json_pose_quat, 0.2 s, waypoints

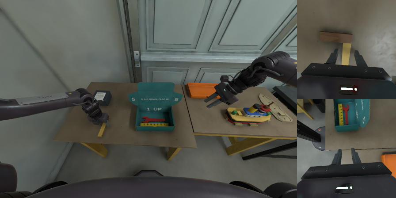R 484 -339 226, 0 50 -87, 100 -1 0, 30. L 459 317 21, 0 0 -100, -9 -100 0, 52. Base. Head 0 49. Camera 134 -1 666, 66 0 -75, 0 -100 0
{"right": {"position": [0.484, -0.339, 0.226], "rotation": [0.182, -0.685, -0.681, -0.184], "gripper": 0.030}, "left": {"position": [0.459, 0.317, 0.021], "rotation": [0.001, -0.999, 0.044, 0.001], "gripper": 0.052}, "base": [0.000, 0.000, 0.000], "head": [-0.001, 0.851]}

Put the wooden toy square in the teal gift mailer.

{"right": {"position": [0.484, -0.340, 0.226], "rotation": [0.181, -0.685, -0.682, -0.182]}, "left": {"position": [0.459, 0.318, 0.016], "rotation": [-0.001, -0.999, 0.039, -0.002], "gripper": 0.019}, "head": [0.000, 0.849]}
